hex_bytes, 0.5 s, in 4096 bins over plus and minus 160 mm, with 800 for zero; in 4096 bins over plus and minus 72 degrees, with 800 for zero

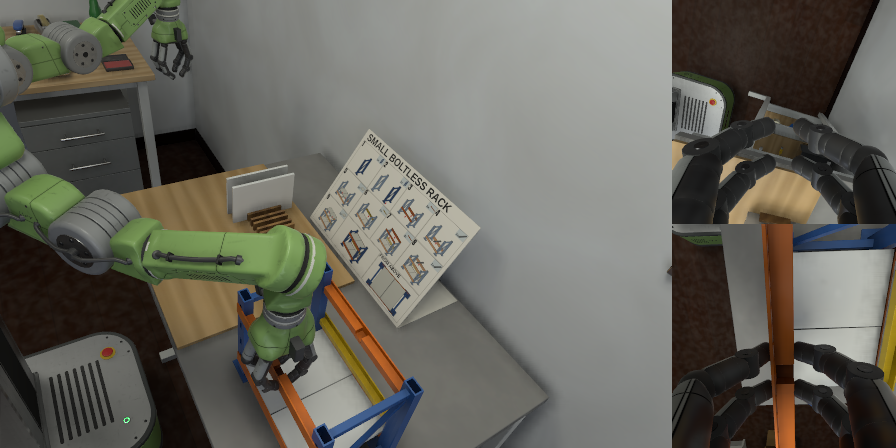R -3 674 405, 0 100 0, 86 0 51, 12, tips 18 -15 146, 18 13 146, -18 14 146, -18 -14 146. L -395 622 1316, 0 100 0, 68 0 74, 14, tips 18 15 147, 18 -15 147, -18 -15 147, -18 15 146. Base. Camera 872, 9 65 75, 99 -13 0

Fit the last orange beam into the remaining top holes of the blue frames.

8017FE814800800800DDB8006B08988009D69038009BF8F08006428EC800800800800800800E46800800800800800800800800800800800800800800800
